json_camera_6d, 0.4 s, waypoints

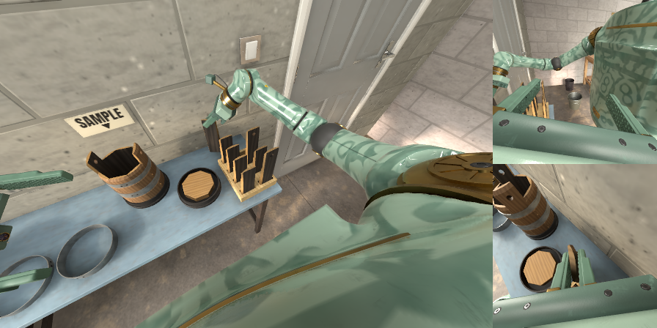R -146 -156 614, -70 41 58, 3 -80 60, 12. L -254 72 208, 97 -15 20, 23 88 -42, 110. Base. Head -30 53. Camera 627, 0 -60 -80
{"right": {"position": [-0.146, -0.156, 0.614], "rotation": [-0.711, -0.442, -0.547, 0.032, -0.797, 0.603], "gripper": 0.012}, "left": {"position": [-0.254, 0.072, 0.208], "rotation": [0.113, -0.447, -0.887, 0.226, 0.881, -0.416], "gripper": 0.110}, "base": [0.000, 0.000, 0.000], "head": [-0.519, 0.933]}

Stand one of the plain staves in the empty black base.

{"right": {"position": [-0.172, -0.096, 0.579], "rotation": [-0.669, -0.603, -0.434, 0.314, -0.759, 0.570], "gripper": 0.009}, "left": {"position": [-0.253, 0.072, 0.208], "rotation": [0.113, -0.447, -0.887, 0.226, 0.881, -0.415], "gripper": 0.110}, "base": [0.000, 0.000, 0.000], "head": [-0.519, 0.933]}
